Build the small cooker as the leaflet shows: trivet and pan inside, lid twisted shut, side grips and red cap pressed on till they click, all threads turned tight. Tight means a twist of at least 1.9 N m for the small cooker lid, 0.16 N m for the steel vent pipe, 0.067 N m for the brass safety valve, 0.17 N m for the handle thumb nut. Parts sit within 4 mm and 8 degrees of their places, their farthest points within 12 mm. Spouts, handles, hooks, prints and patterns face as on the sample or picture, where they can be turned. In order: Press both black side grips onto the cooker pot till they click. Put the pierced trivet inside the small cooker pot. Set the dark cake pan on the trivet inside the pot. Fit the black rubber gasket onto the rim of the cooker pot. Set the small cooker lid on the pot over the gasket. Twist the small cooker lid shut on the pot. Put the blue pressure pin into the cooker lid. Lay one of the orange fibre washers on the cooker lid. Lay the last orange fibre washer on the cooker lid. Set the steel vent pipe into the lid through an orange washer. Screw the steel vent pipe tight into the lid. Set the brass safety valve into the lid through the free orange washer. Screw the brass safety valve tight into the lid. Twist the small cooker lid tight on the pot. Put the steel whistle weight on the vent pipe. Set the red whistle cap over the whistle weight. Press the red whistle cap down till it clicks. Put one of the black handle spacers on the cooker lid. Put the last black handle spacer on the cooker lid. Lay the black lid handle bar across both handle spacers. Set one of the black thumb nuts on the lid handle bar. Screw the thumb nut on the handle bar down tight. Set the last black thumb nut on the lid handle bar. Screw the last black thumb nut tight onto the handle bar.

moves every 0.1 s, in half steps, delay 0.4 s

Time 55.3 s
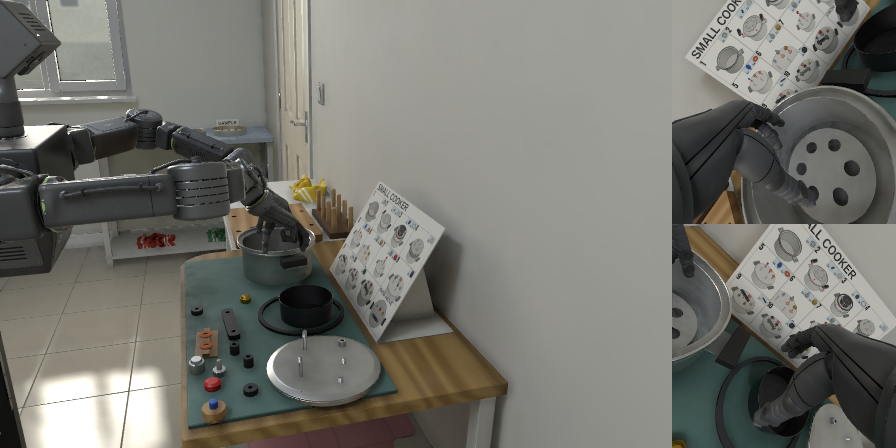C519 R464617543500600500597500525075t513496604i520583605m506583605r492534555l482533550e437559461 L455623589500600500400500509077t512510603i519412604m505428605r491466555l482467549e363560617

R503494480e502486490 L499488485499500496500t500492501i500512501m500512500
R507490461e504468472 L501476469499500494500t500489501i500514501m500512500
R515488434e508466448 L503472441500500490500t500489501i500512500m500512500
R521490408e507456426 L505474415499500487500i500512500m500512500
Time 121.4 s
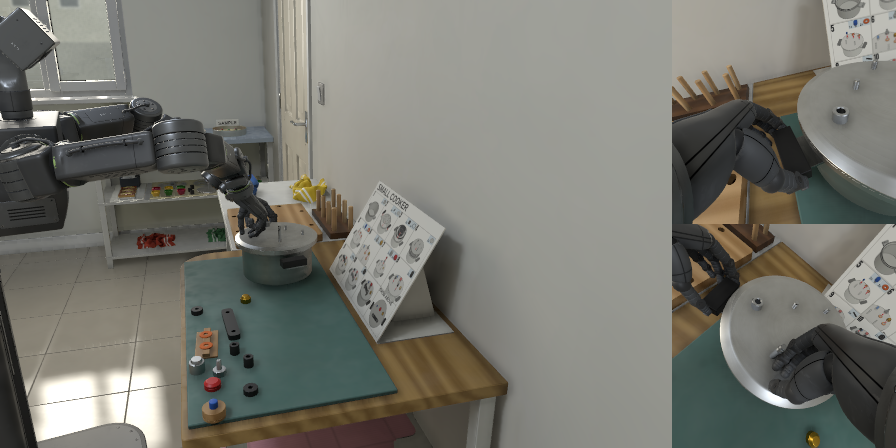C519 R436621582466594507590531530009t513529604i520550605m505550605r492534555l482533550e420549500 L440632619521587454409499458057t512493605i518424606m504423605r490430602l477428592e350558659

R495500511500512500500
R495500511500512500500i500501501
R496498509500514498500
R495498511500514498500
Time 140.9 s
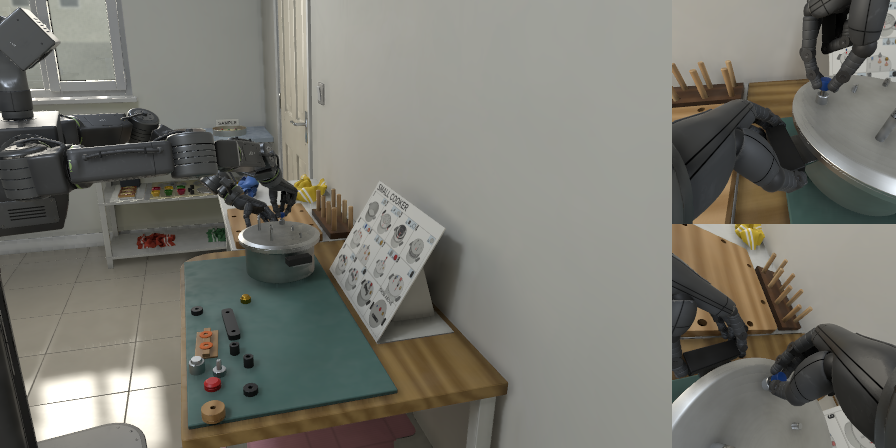C519 R456618610500600501558500582006t512528604i520545605m505549605r492536547l482535543e420558521 L440633620527577442409499458061t513490604i518417605m503416605r489421602l477421590e345566663

Rt500498500i500502500m500502500 Lt500484498i499511501m500504500r500502500
R499498498t500498500i500503500m500502500 Lt500481497i499512501m500504500r500503500
Rt500495500i500506500m500505500r500500501l500500501 Lt500483497i500509501
Rt501494500i500511501m500507500l500499503 Lt500488498i500507501m500501500
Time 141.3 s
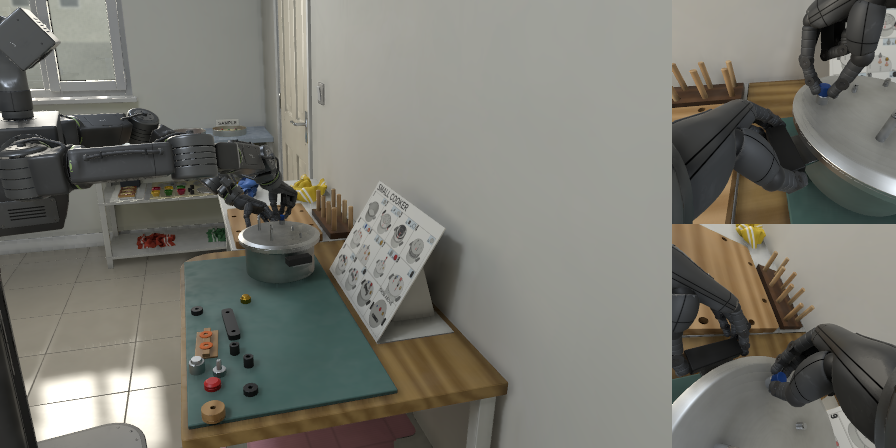C519 R456620610500600501558500582009t512526604i520546605m505551605r492536547l482535543e420559521 L440633620527577442409499458060t513490605i518418606m503417605r489421602l477421590e345566663

Rt501496500r500498505l501498503 Lt500491499i500505501r501502500
Ri500506501r500499503l500499503 Lt499493500i500504501m500499500r501501500
Rr500498504 Lt499495500i500503501
Lt499496500
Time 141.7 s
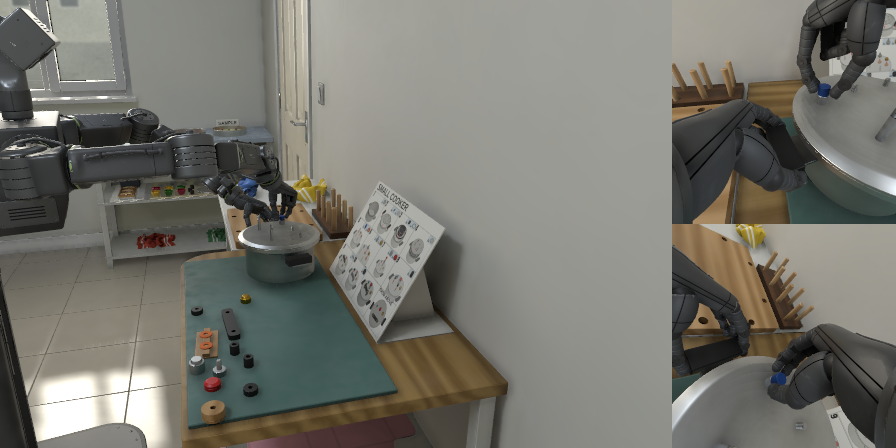C519 R456619610500600501558500582019t512522604i520552605m505556605r492536548l482535544e420559521 L440633620527577442409499458059t513489604i518418605m503417605r489422602l477421590e345566663

Rr500499503l500500501 Li500503500r501500500
Lt500493499i499506501r500501500
Rl501500501 Lt500488499i499508501m500502500
Rr500501501l501499503 Lt500486498i499509501r500502500
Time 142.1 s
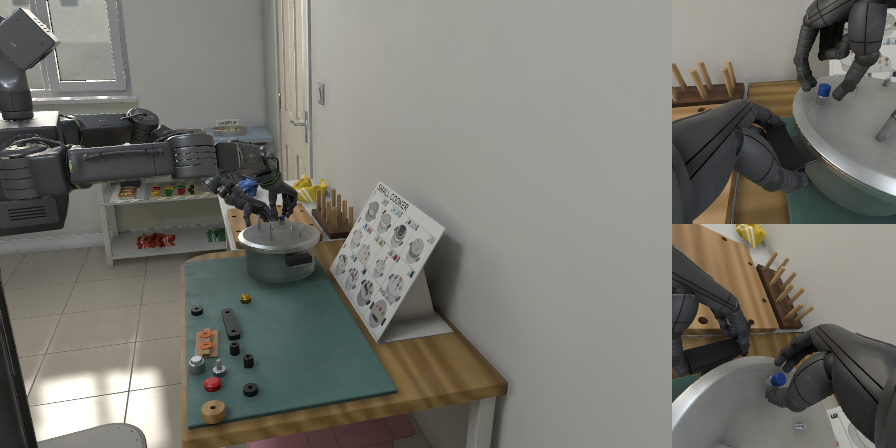C519 R456619610500600501558500582026t513520604i520558606m505559605r492533553l481533547e420559521 L440633620527577442409499458061t512491605i518417605m503416605r489421602l477421590e345566663

Rl501499502 Lt500488499i500508501
Lt500491499i500505501m500501500
Rl500500501 Lt499493499i500504501
R497496497 Lt499495499i500503500m500499500r501501500
R497488497 Lt499496500
R499480498 Lt500497500i500502500r501500500
R498478500 Li500502501
R498480500 Lt500497500
Lt500496500i500504501
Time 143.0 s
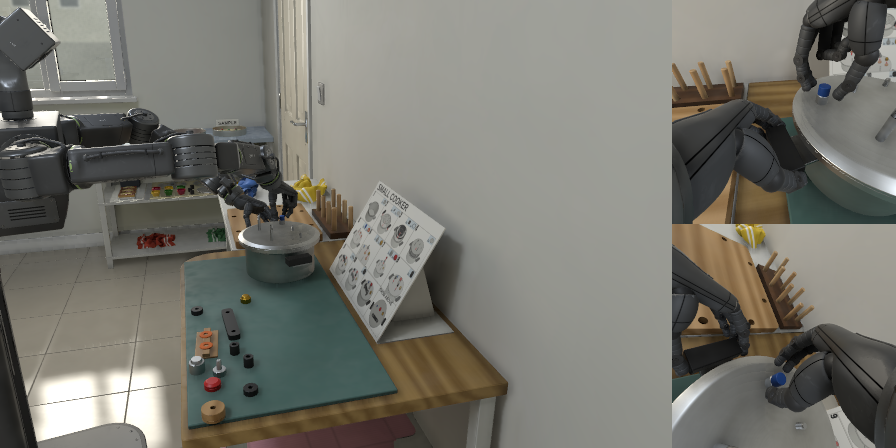C519 R456619610500600501558500582026t513520604i520558606m505559605r492534555l482532550e420559521 L440633620527577442409499458061t512490604i517418605m503416605r489421602l477421590e345567663

Lt500493500i500506501m500501500r500501500
Lt500488499i500508501m500502500r500502500
hold
Lt500489499
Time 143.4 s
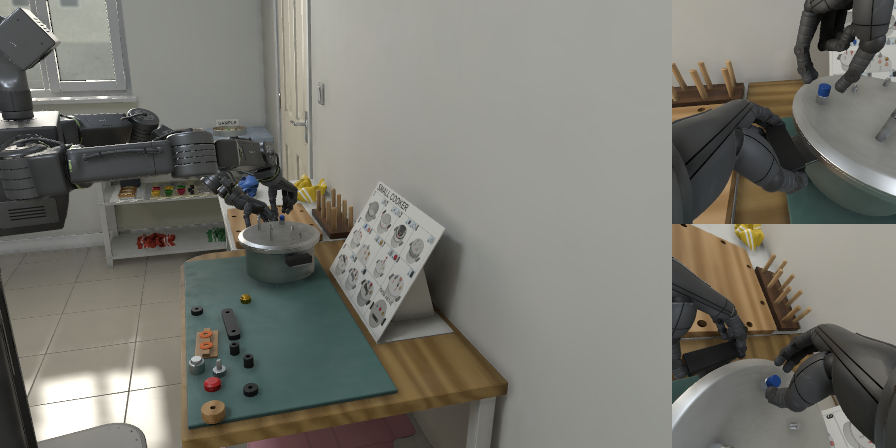C519 R456616610500600501558500582026t513520604i520558606m505559605r492534555l482533550e420557520 L440633620527577442409499458062t513491604i518417605m503416605r490421602l477421590e345566663

Ri500501500 Lt500491499i500505501
Rt500497501i500504500m500498499
Rt500489502i498514501m499487490
Rt500479501i497523500m499478474
Rt500475499i494524498m500482466
R497498497t500481497i494516497m501492471
Ri496507498m501498486
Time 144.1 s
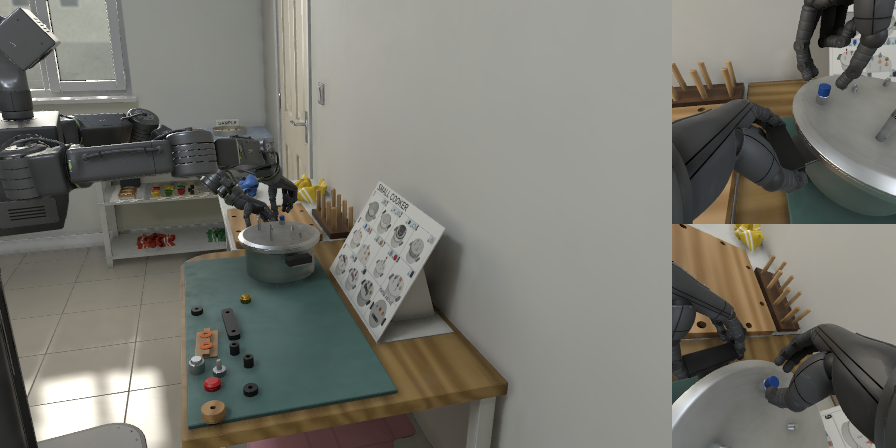C519 R456616610500600501558500582028t512518605i520561606m505557604r492534555l482533550e420557520 L440633620527577442409499458060t513490604i518418605m503417605r489421602l477421590e345566663

Rm501499495
Rm500501497
R499496498t500505501i500498501 Lt499492499i499505501m500500501
R497482495t500509499i500493501 Lt499494500i499504501
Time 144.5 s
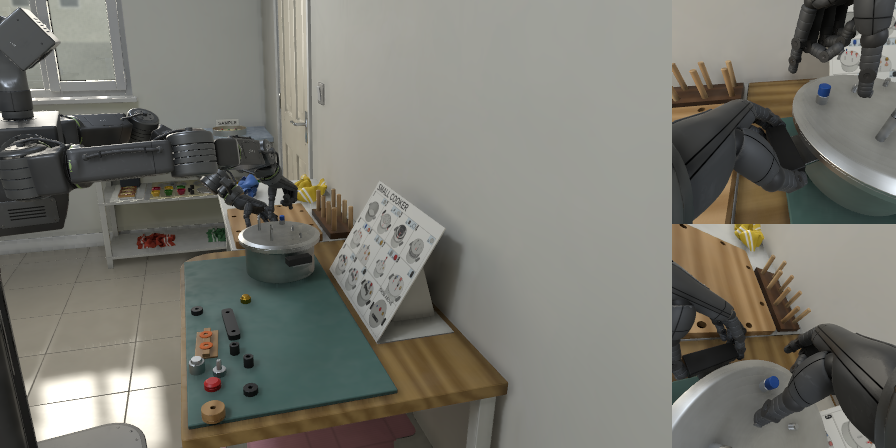C519 R456616610500600501558500582058t512491604i513588604m505536567r492534555l482533550e420557520 L440633620527577442409499458060t513490604i518418605m503417605r489421602l477421590e345567663

R497464487502502500500t500512495i500489496 Lt499495500i500503501m500499500
R489454460500508500500t500514487i500488491 Li500505501r501501500
R482452428500512500500t500511488i500489487e505458427 Lt500491499i500507501m500501500
R474464400500514500500t501510492i501490491e504460402 Lt500486498i499509501m500503500
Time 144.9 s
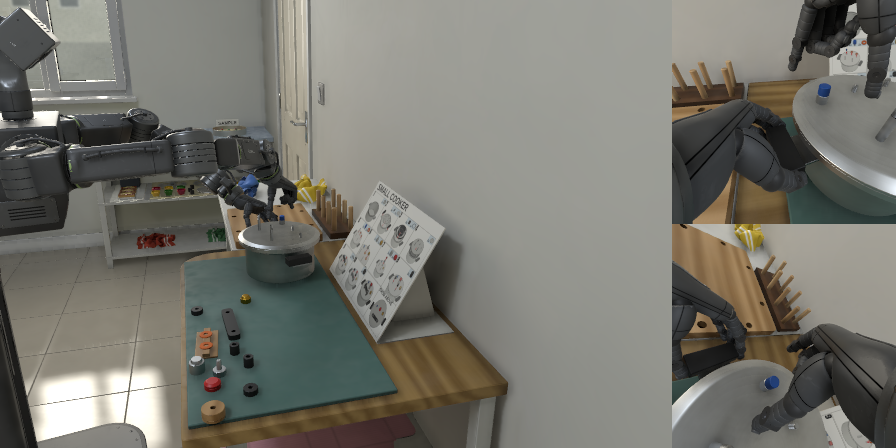C519 R456615610500600501558500582053t512495604i513585605m505537563r492534555l482533550e420557520 L440633620527577442409499458061t513490604i517417605m503416606r489421602l477421590e345566663

R470476380500516500500t500501500i500499499e500466387 Lt500483497i499510501m500504500r500502501
R468488373500516500500t500504499i500497498m500500498r500500499l500500499e493478379 Lt500485498i500509501m500502500
R466496371500514502500i500498498m500499500r500500501l500501500e487488380 Lt500489499i500507501m500501500
R466502371498512501500i500498498r500500501e481498380 Lt500492499i500505501r501501500
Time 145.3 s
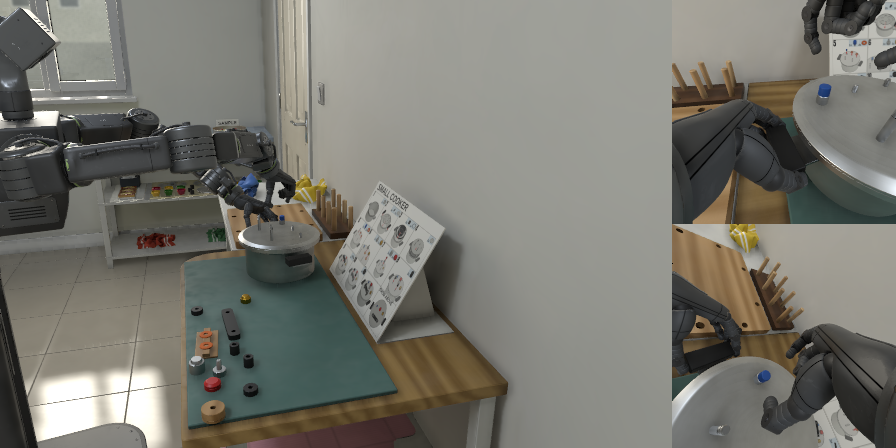C519 R454609603500600501561499579030t513510592i513570594m505537563r492534555l482533550e421551510 L440633620527577441409499458060t513490605i518418605m503417606r489421602l477421590e345566663

R467508369498512501500t500499500i500499500m500500501e474506383 Lt499494500i500504501m500499500r501500500
R467510369498512501500t500501500i500497500m500500499r500500499l500500499e466512381 Lt499495500i500503501
R467514369500512502500t500499500i500499500m500501500r500500499l500499500e457514383 Lt500496500r501500500
R466516371500512502500t500502499i500497499m500500499l500499499 Lr500499500
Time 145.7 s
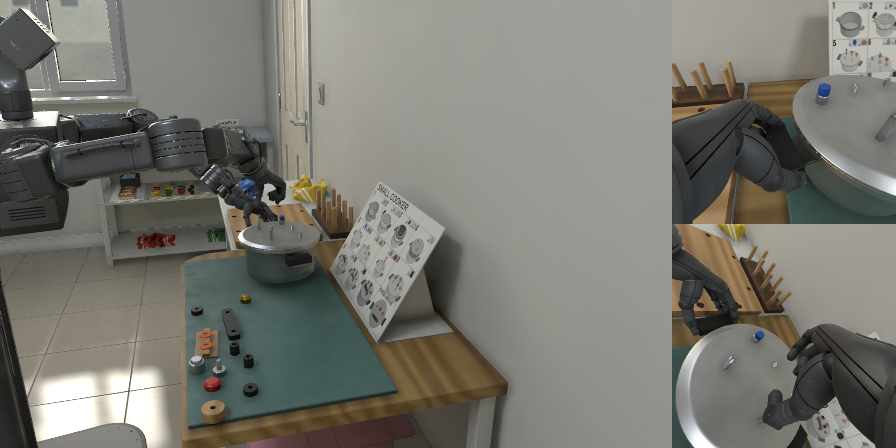C519 R449607583501600502568498573024t513514591i513566591m505536562r492534555l482533550e419548489 L440633620527577442409499458060t512490604i517418605m503417605r489421603l477421590e345566663

R466518371498512501500t501500500i500499500m500500501l501500500 Lt500492499i500507501m500501500r501500500
R466522373498512501500t500501500i500498500m500500501 Lt500487498i500509501m500502500r500501500
R468524373498512501500t500499501i500501501r500500501 Lt500484498i500511501m500503500
R468526373500512502500 Lt500486498i500509501r500502500
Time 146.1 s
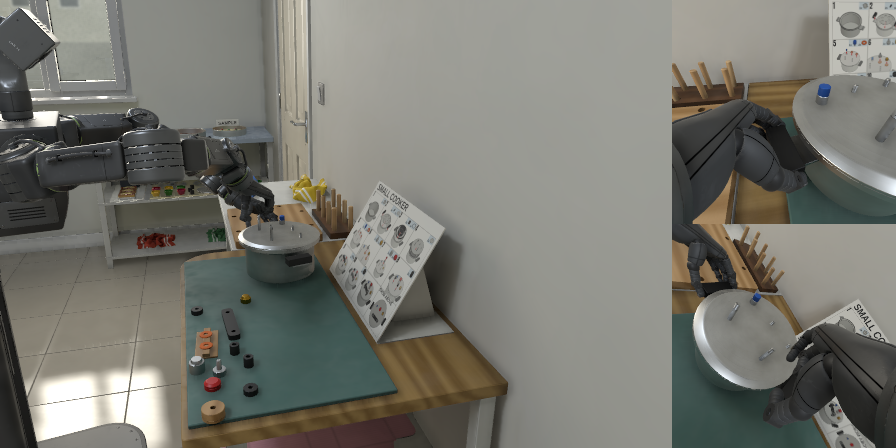C519 R444608561501600501573499569023t513514590i513564591m505537562r492534555l482533550e412550468 L440633620527577442409499458061t512490605i517417605m503416605r489421602l477421590e345566663

R468530373500512502500i500501500 Lt500489499i500506501m500501500r501501500
R468532373498510500500 Lt500492499i500505501
R467538375498510500500 Lt500494500i500504501m500499500
R467542377498510501500 Lt500496500i500503501
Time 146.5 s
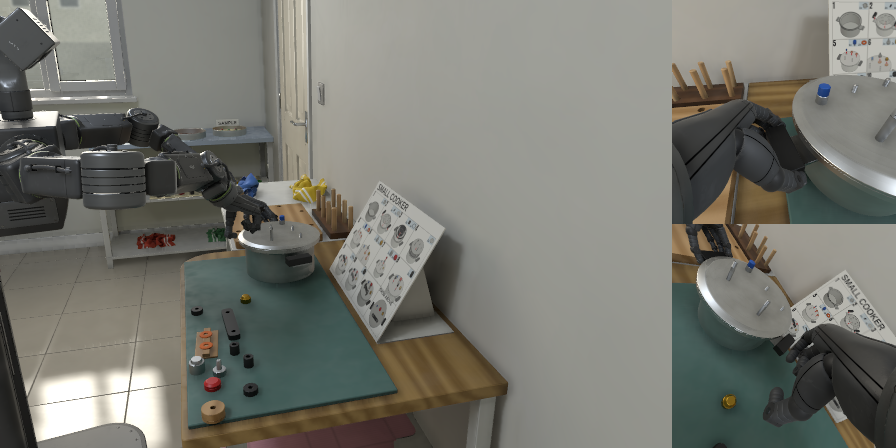C519 R439613537500600501578499563022t513515591i514563592m505537563r492534556l483533550e399556450 L440633619527577442409499458059t512489604i517418605m503417605r489420602l477421590e345566662

R468546382498512501500e381548446
R471552385498510501500e383544456 Lt501497500r500499500
R472560391498510500500 Lt501493499i500507501m500501500r500501500
R475570404500508500500 Lt501488499i500509501m500502500
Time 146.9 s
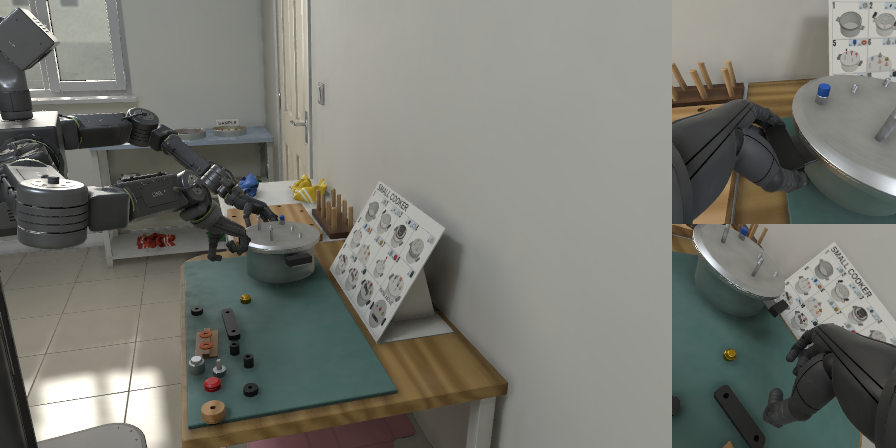C519 R434618519501600501581499558023t513514591i514564591m505537563r492534556l483533550e380565435 L440633619527577442409499458061t512490604i517417605m503416605r490420602l477421590e345566662

R478576419500506500500 Lt501486498i500510501m500503500r500502500
R483570443 Lt501487499i500508501
R488558462498502500500e490492498 Lt500491499i500506501m500501500
R492536482e504486499 Lt500493499i500505501
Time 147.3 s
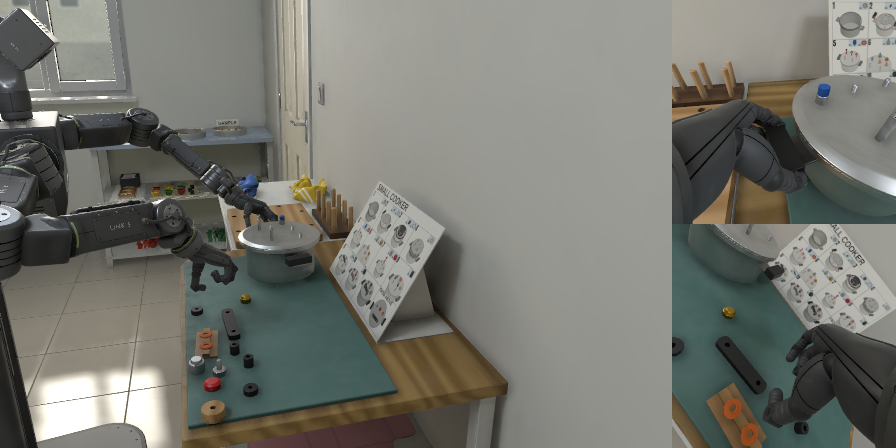C519 R429629497500600501585499553023t513514591i514564591m505537563r492534556l483533550e361572429 L440633619527577442409499458060t512490604i517418605m503416605r489420602l477421590e346566662

R496518493e506492499 Lt500495500i500504501m500499500r501501500
Lt501496500i500503501
hold
Lt501496500
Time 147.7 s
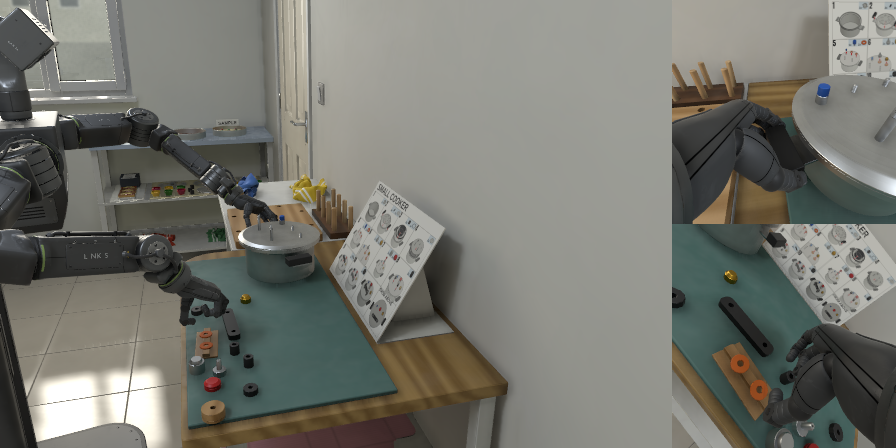C519 R428639490500600501586500552023t513514591i514564591m505537563r492534556l483533550e356571428 L440633619527577442409499458060t512490604i517418605m503417605r489420602l477421590e346566662

Lt500493499i500507501m500501500r500501500
Lt501488499i500509501m500502500
Lt501487499i500509501r500502500
R498498501 Lt501489499i500507501
Lt500492499i500505501
Lt500494500i500504501m500500501
R498498501 Lt500495500i500503501m500499500r501501500
Lt500496500
Lt501495500i500505501
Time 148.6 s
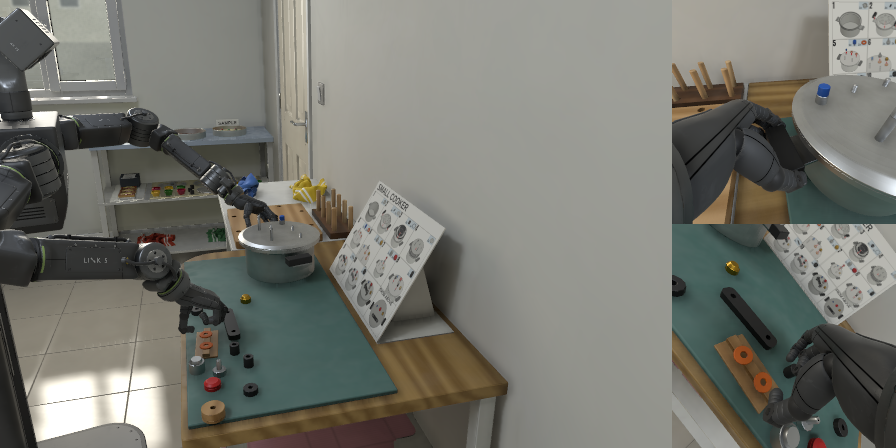C519 R427640489500600500586500551023t513514591i514564591m505537563r492534556l483533550e357571428 L440633619527577442409499458061t512490605i517417605m503416605r489421602l477421590e346566662

Lt501490499i500508501m500502500
R498504500 Lt501485498i500511501m500503500r500502500
R500516500e518490502
R500532500e532484505 Lt501488498i500507501
R500544500e539484507 Lt500492499i500506501m500501500
R498548501e539486507 Lt500494500i500504501m500500501
R498542501 Lt500495500m500499500
R498530501 Lt500496500i500503501r501501500
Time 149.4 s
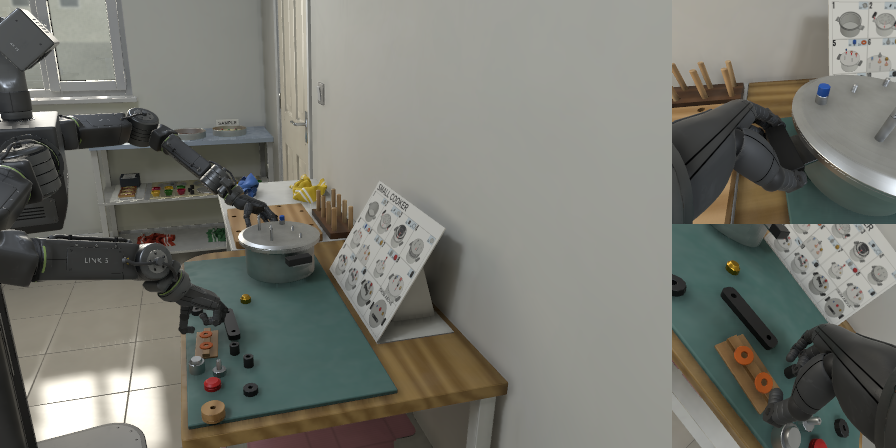C519 R427642489500600500586500551023t513514591i514564591m505537563r492534556l483533550e359569428 L440633619527577442409499458059t512489604i517418605m503417605r489421602l477421590e346566662

hold
Lt501494500i500505501
Lt501490499i500508501m500502500r500502500
Rt501505499i501495500 Lt501488499i500509501
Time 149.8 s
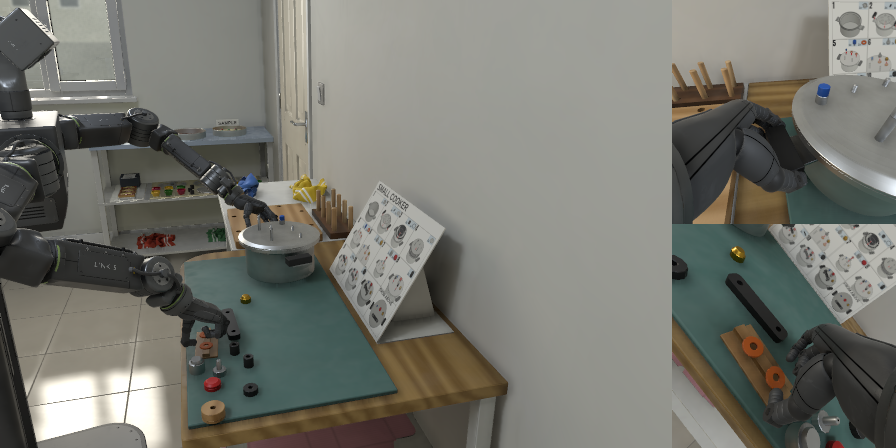C519 R428649490500600500586500551023t513514591i514564591m505537563r492534556l483533550e364568429 L440633619527577442409499458061t512490604i517417605m503416605r489421602l477421590e346566662

Lt501488499
Ri500495500 Lt501490499i500506501
Rt500503500i500495500 Lt501492499i500505501m500501500
Ri500495500 Lt500494500i500504501m500500501
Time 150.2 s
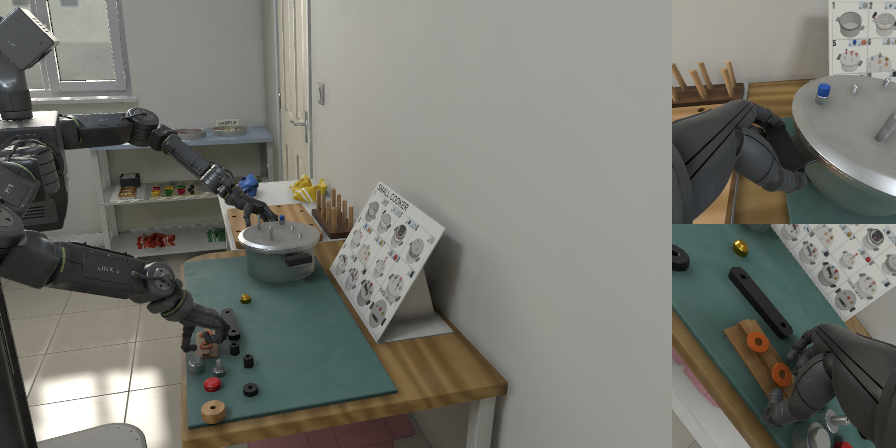C519 R428651490500600500586500552019t514517591i514561591m505537563r492534556l483533550e365568430 L440633619527577442409499458060t512490604i517418605m503417605r489421602l477421590e346566662

Rt500502500i500495500 Lt500495500i500503501m500499500
Rt500503500i500495500 Lt500496500
Rt500500499i500499499m500500499 Lt500494500i500506501
Rt500503499i500497498m500500497r500500498l500500498 Lt501490499i500509501m500502500
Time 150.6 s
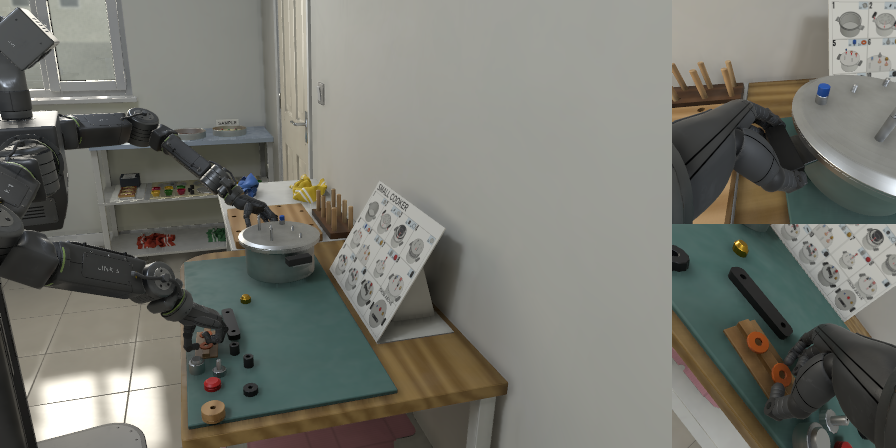C519 R428651490500600500586500552013t514520590i514556591m505537563r492534556l483533550e365568430 L440633619527577442409499458060t512490604i517417605m503416605r489421602l477421590e346566662

Ri501497498 Lt501485498i500511501m500503500r501503501
Rt501504499i501495498m500500497r500500497l500500498
Rm500500497l500500498 Lt501488498i499507501
Rt500503499r500500498l500500498 Lt500491499i499505501m500501500r501501500
Rm500500497r500500498l500500498 Lt500494500i500504501m500500501r501500500
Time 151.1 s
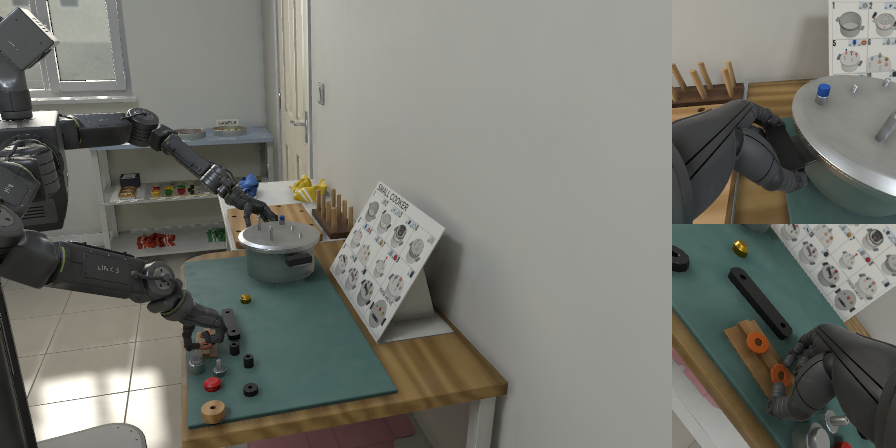C519 R428651490500600500586500551011t514521590i515555591m505537561r492534555l483533549e365568430 L440633619527577442409499458060t512490605i518418605m503417605r489421602l477421590e346566662

Lt500495500i500504501m500499500
Rm500500498r500500498l500501498 Lt500496500i500503501r501500500
R498498500 Lt500497500r500499500
R498482501 Lt501494500i500506501m500501500r501500500
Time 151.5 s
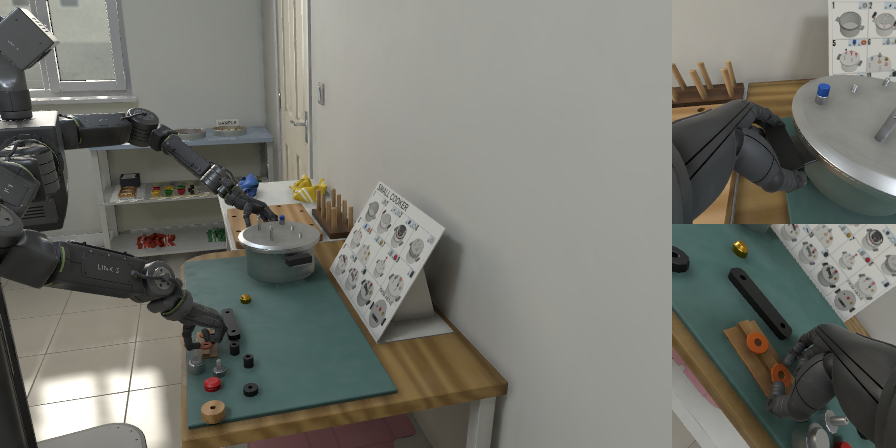C519 R428650490500600500586500551011t514522591i515555591m505537556r492534551l482533545e365568430 L440633619527577442409499458061t512490605i517417605m503416605r489420602l477421590e346566662

R501460506m500501499r500501499 Lt501489499i500509501m500502500r500501500
R505432522500496500500 Lt501485498i500511501m500503500r500502500
R513412542500492500500 Li500509501
R520406566500490500500 Lt501489498i500507501r500502500
R527408586500488500500t500503498i501495499r499501499 Lt501492499i500505501m500501500r500501500
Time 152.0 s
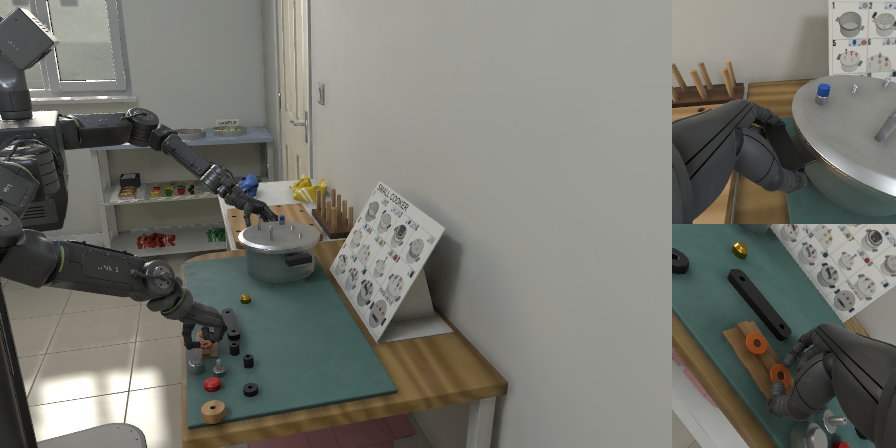C519 R428648490500600500586500551011t514522591i515555591m505537555r492534549l482534544e364568429 L440633619527577442409499458060t512490605i517418605m503417605r490420602l477421590e346566662

R532418602500488500500 Lt501494500i500504501m500500501
R534428609500488500500 Lt500495500m500499500
R537438615500488500500 Lt500496500i500503501
R538444620500488500500 Lt500497500
